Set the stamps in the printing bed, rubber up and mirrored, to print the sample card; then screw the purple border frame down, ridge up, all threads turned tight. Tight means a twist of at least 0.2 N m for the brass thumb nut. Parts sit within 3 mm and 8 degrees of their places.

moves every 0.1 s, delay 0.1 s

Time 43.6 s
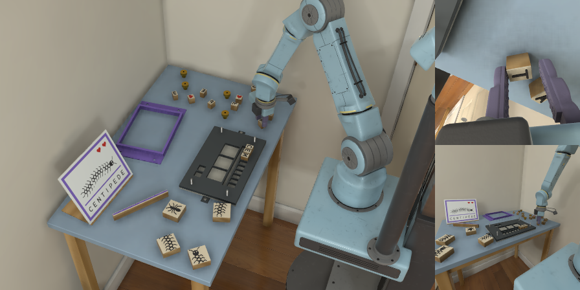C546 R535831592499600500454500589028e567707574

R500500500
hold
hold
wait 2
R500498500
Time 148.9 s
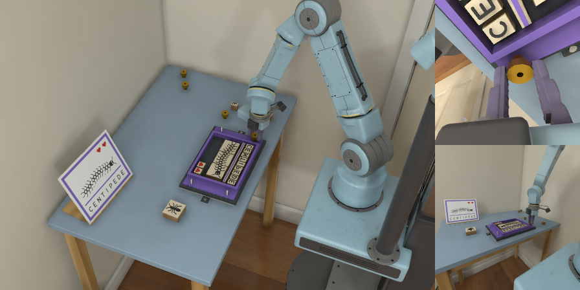C546 R528826570499600500433499574025e561700560

R494501498500558499500
R494501500500557500500
R494501501500558500500
R494501503500559500500
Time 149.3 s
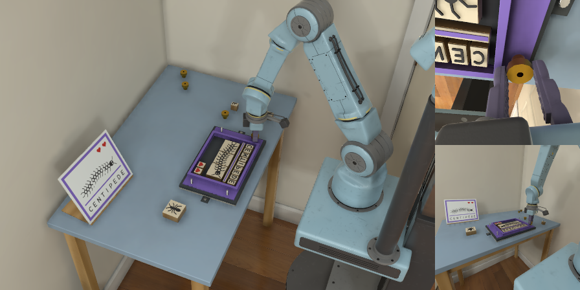C546 R526826569499600500513500599025e555700553

R495501504500559500500
R496501505499558500500
R497501505500558500500
R498501506500557500500
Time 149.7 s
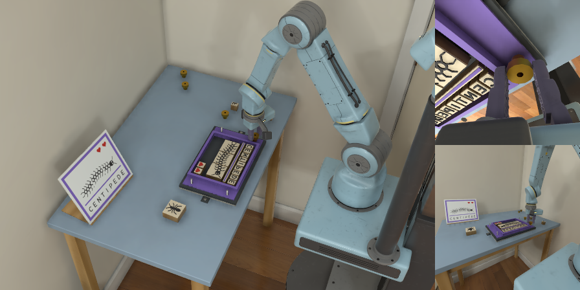C546 R523826570499600500585501552025e549701547

R500501506500558500500
R501501506500559500500
R502501506500558500500
R504501505500558500500
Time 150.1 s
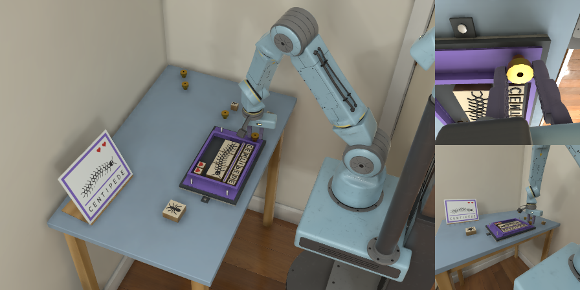C546 R523826573499600500595501469025e544702541

R505501504500558500500
R505501503500558500500
R506500502500557500500
R506500501500558500500e488507486
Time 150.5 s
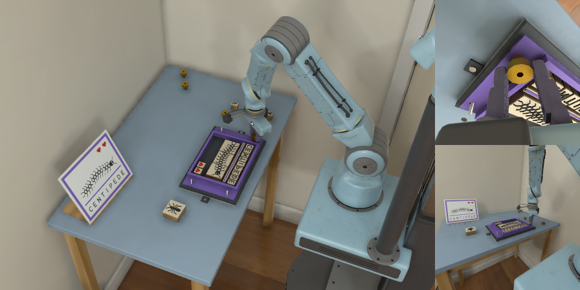C546 R525826575499600500537500407025e537705535

R506500500500554500500
R503500500500533500500
R501500500500512500500
hold
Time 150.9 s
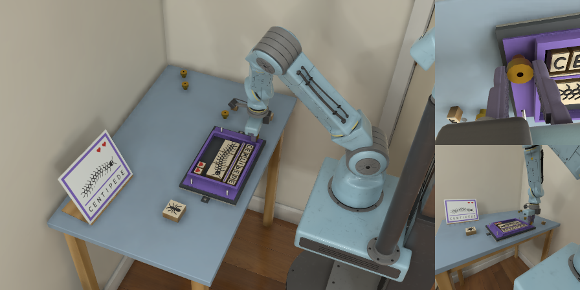C546 R527826575500600500467500406025e533708529

hold
R500500500500499500510
hold
R500500500
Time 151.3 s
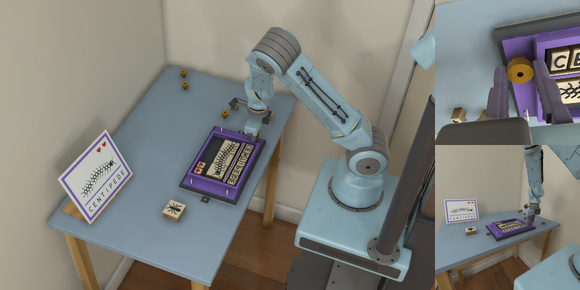C546 R527826575499600500465500406029e533708529

hold
R500500501500497500500
R500500503500492500500
R498500504500481500500
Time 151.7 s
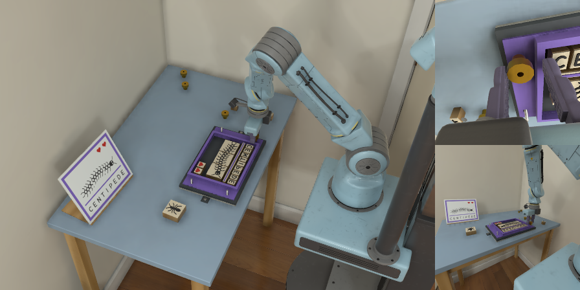C546 R527826575499600500467500406035e533708529

R496500503500466500500
R494500500500454500500
R493500499500449500500
R492500497500446500500
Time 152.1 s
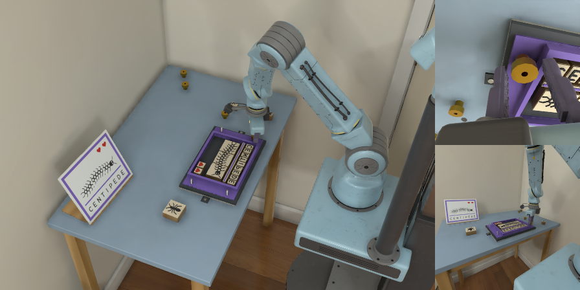C546 R526826576499600500512500401035e536706534

R493500496500445500500
R494500495500445500500
R495500494500447500500
R497500492500447500500
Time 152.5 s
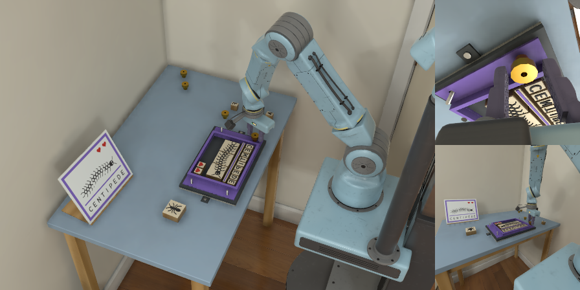C546 R523826574499600500581501441035e541704540

R499500492500447500500
R500500492500445500500
R502500492500445500500
R503500492500446500500
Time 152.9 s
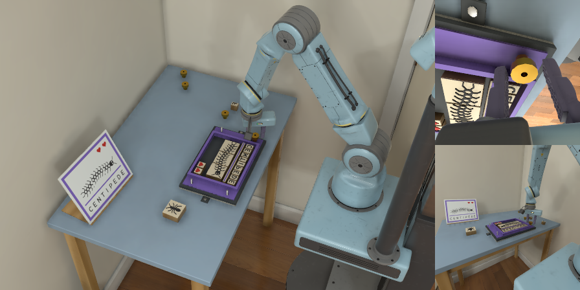C546 R522826571499600500598501518035e546702545

R504500493500446499500
R506500495500446500500
R507500496500446500500
R508500498500446500500
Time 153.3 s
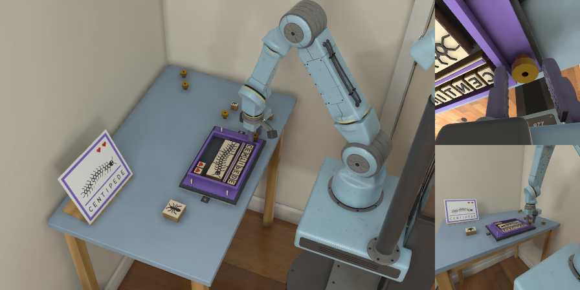C546 R524826568499600500554500584035e551701549

R507500499500446500500
R508500501500446500500
R508500502500446500500
R507500503500446500500
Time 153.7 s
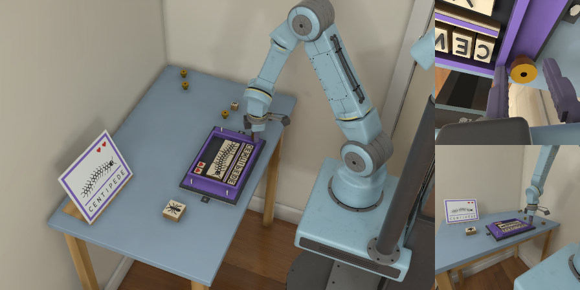C546 R527826568499600500476499597035e557700555

R506500505500446500500
R505500506499446500500
R504500507499446500500
R502500507500450500500
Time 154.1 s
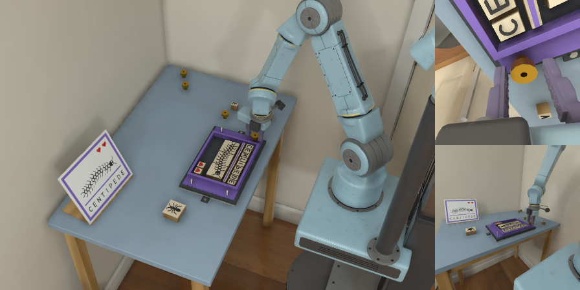C546 R529826570499600500413499549035e564701563

R500500506500455501500
R498500504500468501500
R498500502500485500500
R497500500500497500465
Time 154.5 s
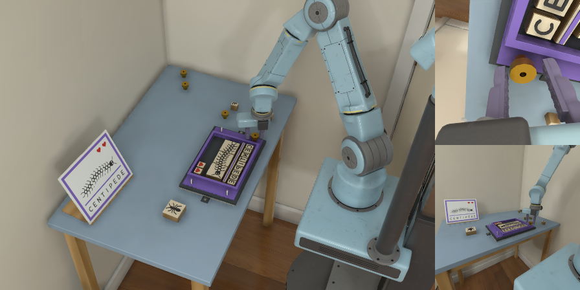C546 R530826572499600500401499486035e569703569

R499500500500500500500
hold
hold
hold
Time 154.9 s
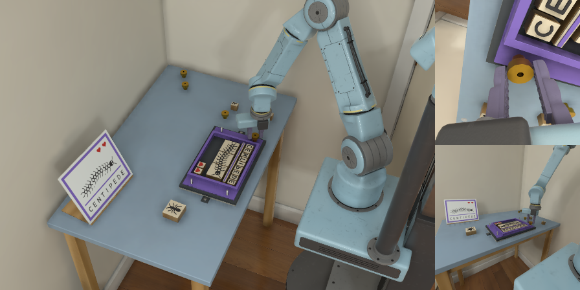C546 R529826572499600500402499483026e569703569

hold
R500501499500513500500
R500501496500537500500
R499501494500553499500
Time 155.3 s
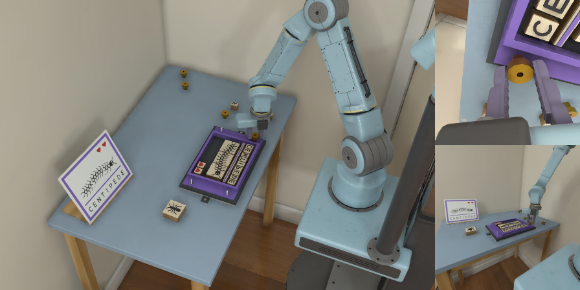C546 R529826572499600500400499490025e568703569

R498501494500558499500
R497501495500558500500
R496501496500558500500
R495501497500559499500
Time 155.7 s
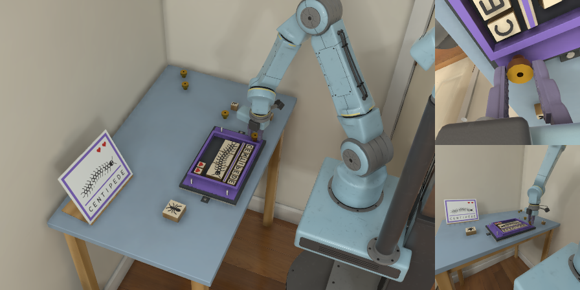C546 R528826570499600500425499566025e562701561

R494501498500559499500
R494501499500559500500
R494501500500558500500
R494501502500559500500
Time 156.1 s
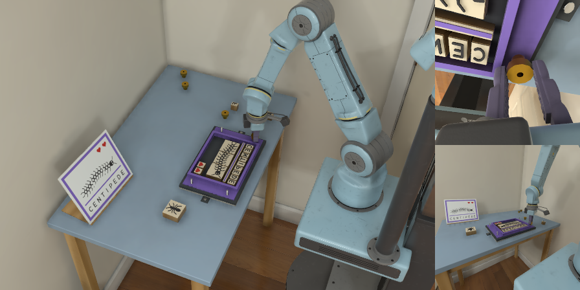C546 R526826569499600500502500600025e556700554

R495501503500558500500
R496501504500557500500
R497501505500558500500
R498501506500558500500
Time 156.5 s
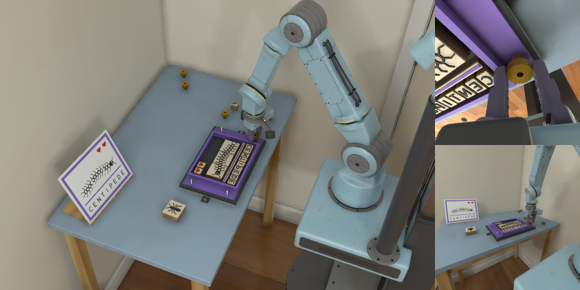C546 R523826570499600500579500562025e550701548

R499501506500558500500
R501501506500557500500
R502501506500557500500
R503501505500558500500
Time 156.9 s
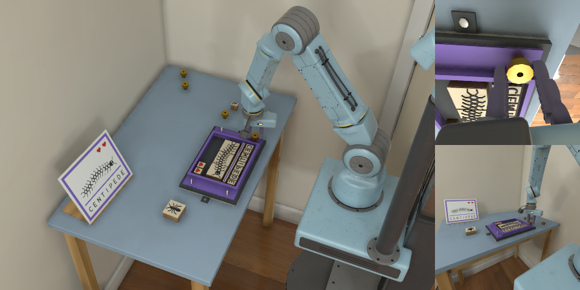C546 R523826573499600500598501480025e545702543

R504501505500558500500
R505501504500558500500
R506501503500559500500
R506501501500557500500
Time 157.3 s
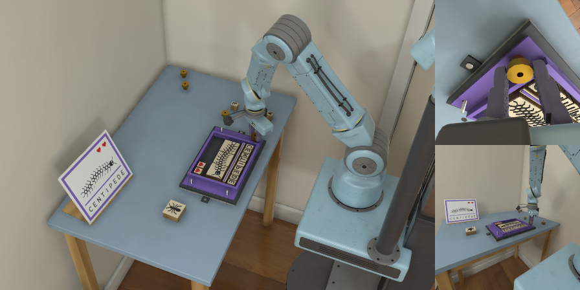C546 R525826575499600500547500412025e539705536

R506501500500557500500
R505500499500545500500
R502500500501522500500
hold
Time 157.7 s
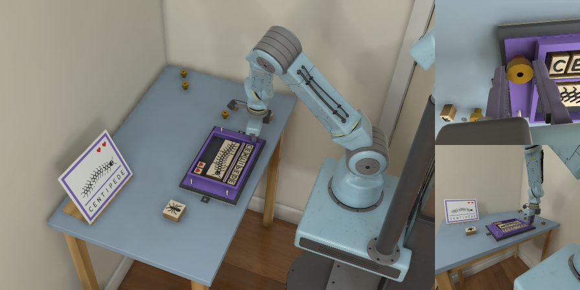C546 R527826575499600500470499405025e533708529

hold
R500500500500499500510
hold
hold
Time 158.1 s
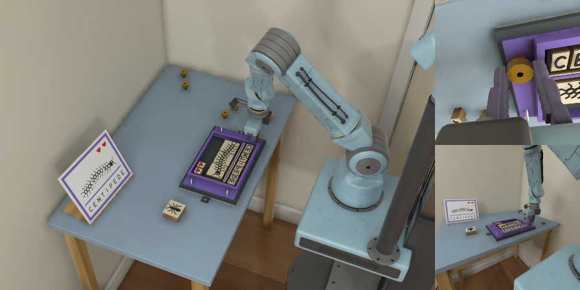C546 R527826575499600500465499406027e532708529

hold
hold
R500500502500495500500
R499500504500487500500
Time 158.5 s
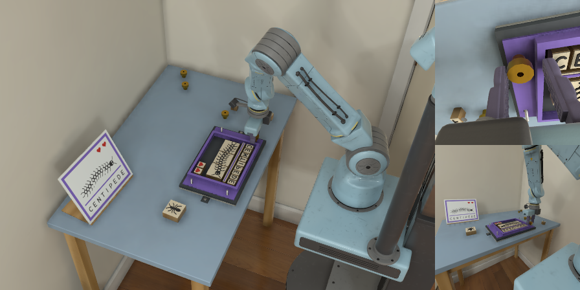C546 R527826575499600500466500406035e532708529

R497500504500473500500
R495500501500460500500
R493500499500451500500
R492500498500447500500
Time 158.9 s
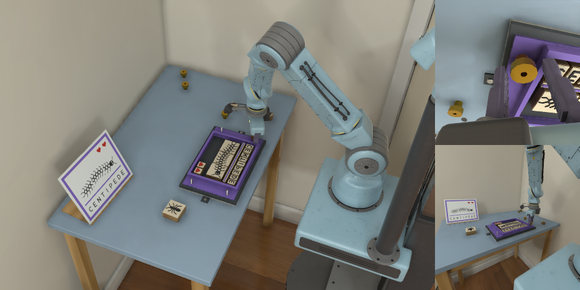C546 R526826576499600500512500401035e535707533

R493500497500445500500
R494500496500446500500
R495500494500446500500
R496500493500445500500
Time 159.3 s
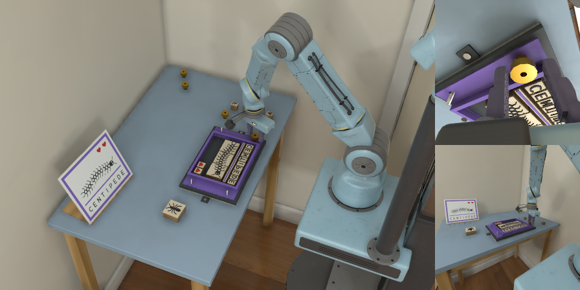C546 R523826574499600500580501440035e540704539

R498500492500446500500
R499500492500446500500
R500500492500446500500
R502500493500446500500
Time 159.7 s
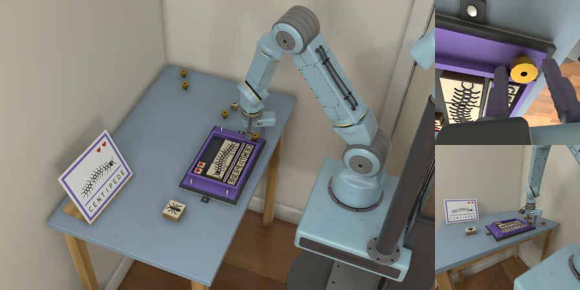C546 R522826571499600500598501518035e546702544

R504500493500446500500
R506500494500447500500
R507500495500446500500
R507500496500446500500
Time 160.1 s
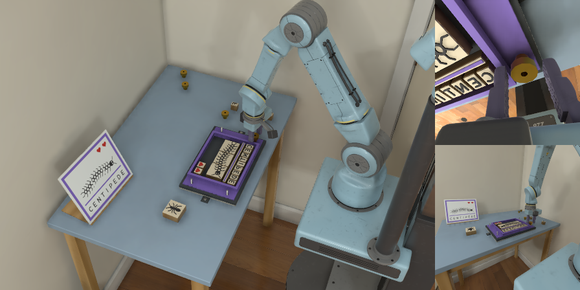C546 R524826568499600500554501584035e551701549

R507500498500446500500
R508500500500446500500
R508500502500446500500
R507500503500447500500
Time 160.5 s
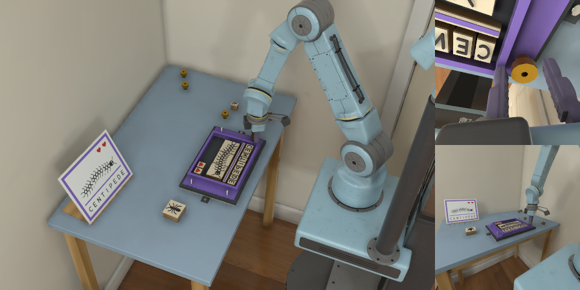C546 R527826568499600500475500597035e556700554

R507500504500447500500
R506500505500447500500
R504500507500446500500
R503500507499447500500
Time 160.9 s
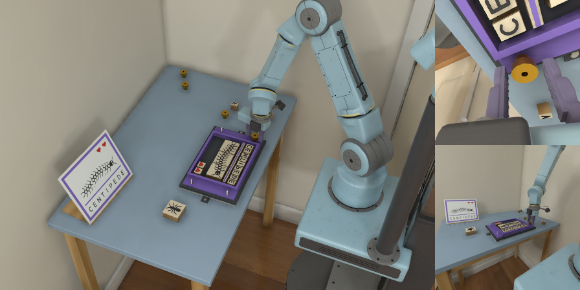C546 R530826570500600500413499549035e562701561

R501500507499452501500
R499500506500460501500
R497501503500477500500
R497500501500492500465
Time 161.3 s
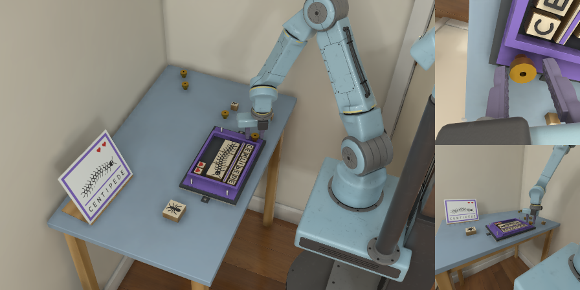C546 R530826572499600500401499486035e568703568

R499500500500499500500
hold
hold
R500500499500504500500
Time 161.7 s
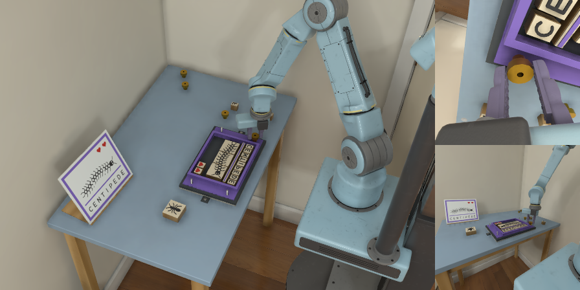C546 R529826573499600500401499483025e568703569

R500500497500524500500
R499500495500546500500
R498501494500557500500
R497501494500558500500
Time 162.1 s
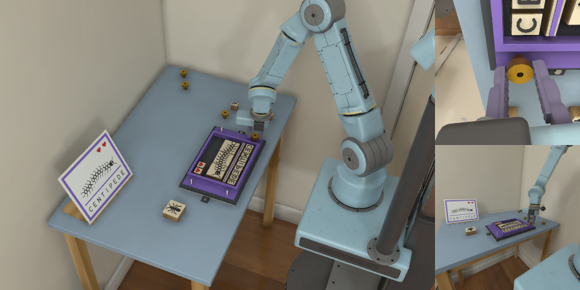C546 R529826571499600500404499529025e566702566

R496501495500558500500
R495501496500558499500
R494501497500558499500
R494501498500559500500
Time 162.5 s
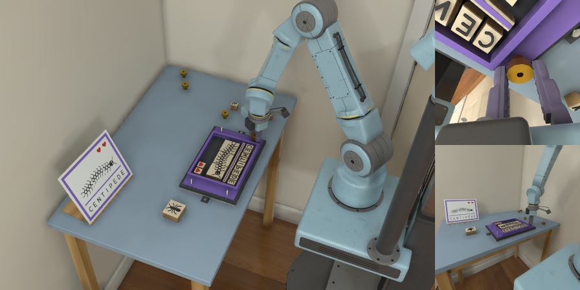C546 R527826569499600500460499592025e559701558

R494501500500559500500
R494501501500558500500
R495501502500558500500
R495501504500558500500
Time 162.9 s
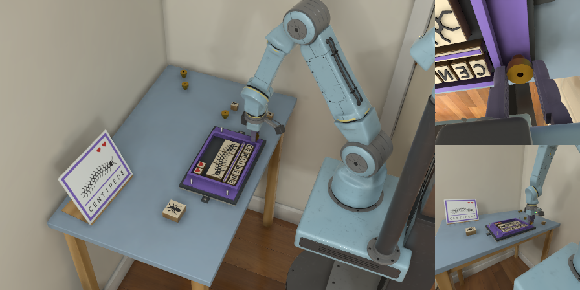C546 R524826569499600500545500589025e553701552

R496501505499558500500
R497501505499558500500
R499501506500558500500
R500501506500558500500
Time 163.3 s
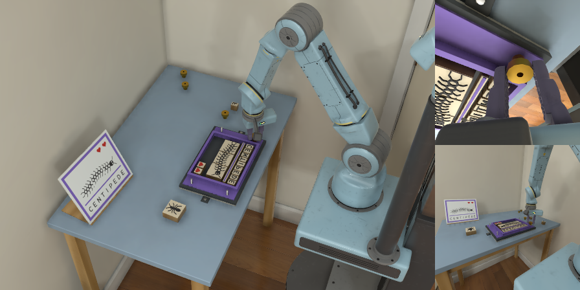C546 R523826571499600500597501523025e548701546

R501501506500558500500
R503501506500557500500
R504501505500558500500
R505501504500558500500e489505488
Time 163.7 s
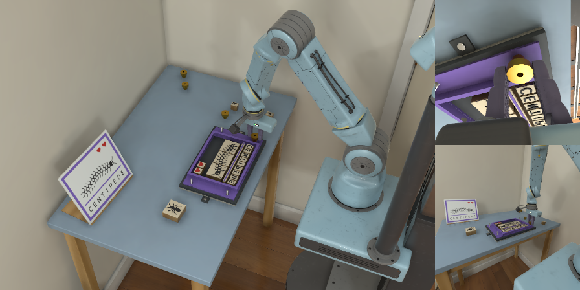C546 R523826574499600500580501440025e542703540

R506501503500558500500
R506501502500557500500
R507500500500558500500
R506500499500554500500
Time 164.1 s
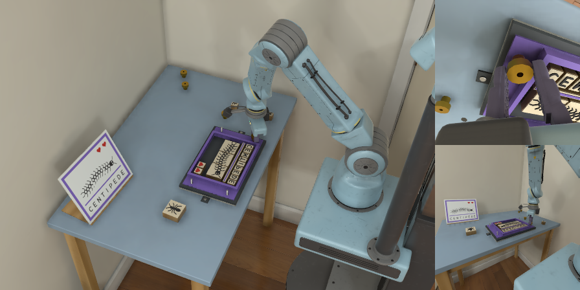C546 R526827575499600500506500400025e537706534

R504500499500534500500
R501500500500512500500
hold
R500500500
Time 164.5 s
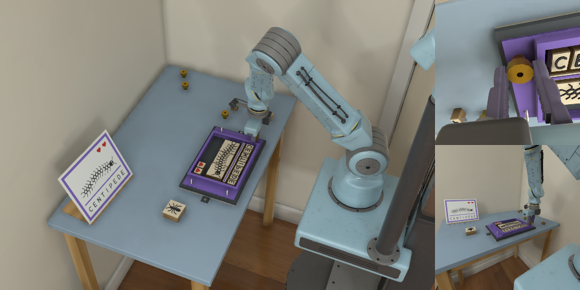C546 R527827575499600500465500406025e533708529

R500500500500499500510
hold
hold
hold
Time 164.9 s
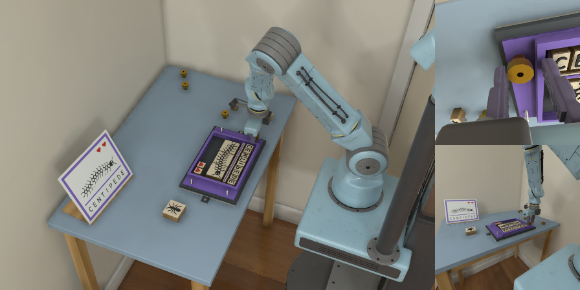C546 R527827575499600500466500406035e533708529

hold
R500500502500495500500
R499500504500487500500
R497500503500473500500
R495500501500460500500
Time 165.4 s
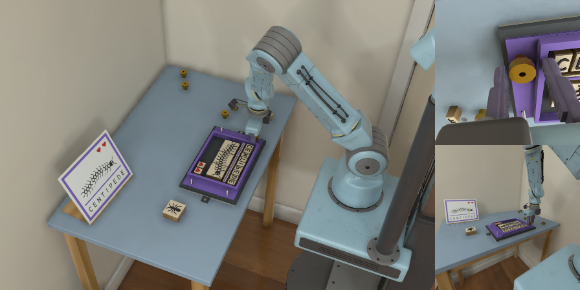C546 R527827576499600500474500403035e533708531

R493500500500451500500
R492500498500447500500
R493500496500446500500
R494500495500445500500
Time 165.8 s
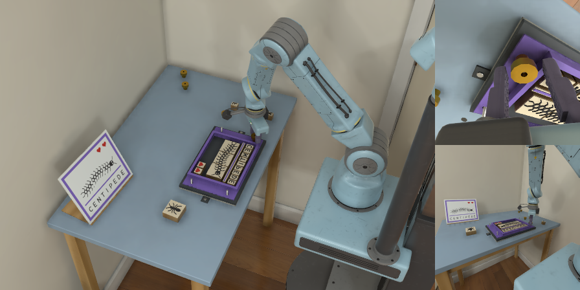C546 R524827575499600500541501409035e538705537

R495500495500445500500
R496500494500446500500
R497500492500446500500
R499500492500446499500
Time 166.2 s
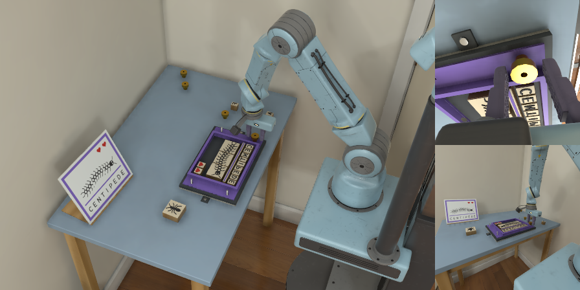C546 R522827573499600500595501468035e543703542

R501500492500446499500
R503500492500446500500
R504500493500446500500
R505500494500446500500
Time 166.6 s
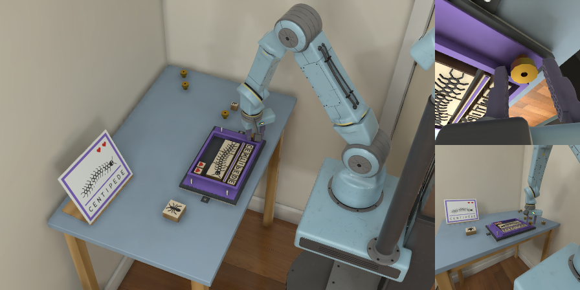C546 R522827570499600500588501547035e548702546

R506500495500447500500
R508500496500446500500
R508500498500446500500
R508500500500446500500
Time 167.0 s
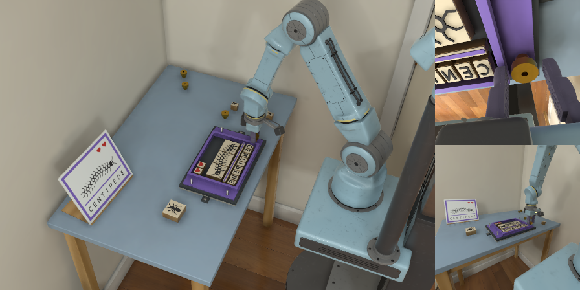C546 R525826568499600500527500596035e553701551

R508500502499446500500
R507500503499446500500
R506500505500446500500
R505500505500447500500
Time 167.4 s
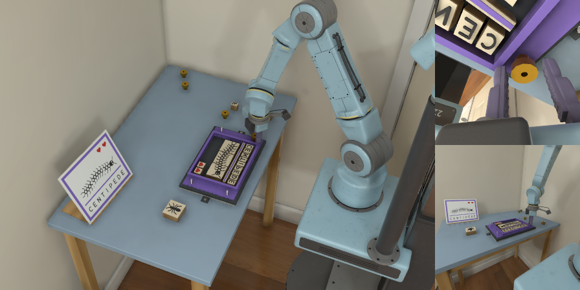C546 R528826568499600500447500585035e559701558

R505500506500446501500
R503500507500448501500
R501500507500452500500
R498500506500461500500
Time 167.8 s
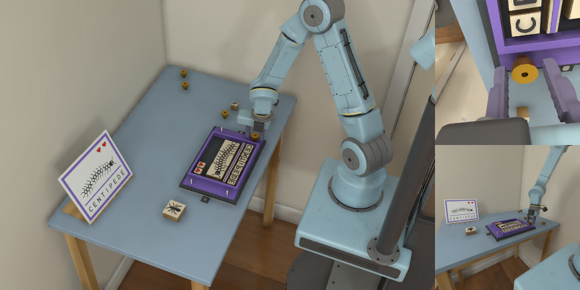C546 R530826571499600500402499520035e566702565

R498500503500476500500
R498500501500492500465
hold
hold
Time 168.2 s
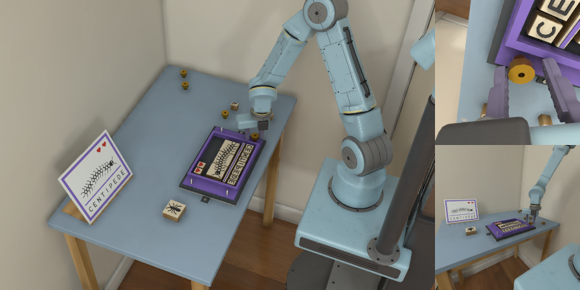C546 R529826572499600501402499483033e568703569

hold
R500500499500504500500
R500500497500524500500
R499501495499546500500
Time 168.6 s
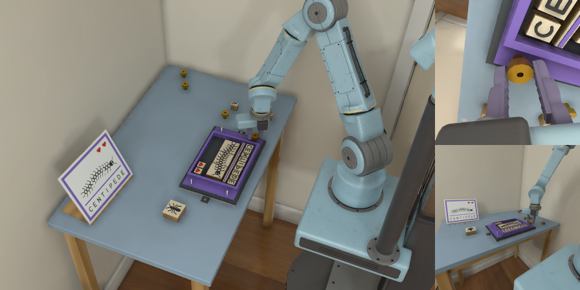C546 R529826572499600500401499485025e568703569

R498501494500557500500
R497501494500559500500
R496501495500558500500
R495501496500559500500
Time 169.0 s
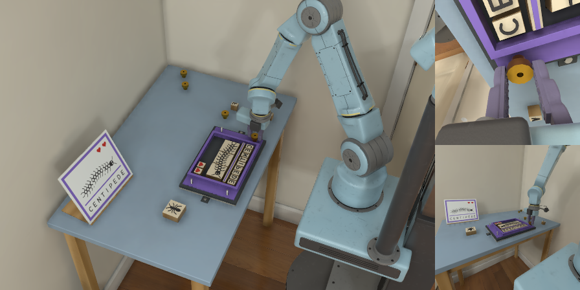C546 R529826570499600500418499558025e562701562

R494501497500558499500
R494501498500557499500
R494501500500558500500
R494501501500558500500
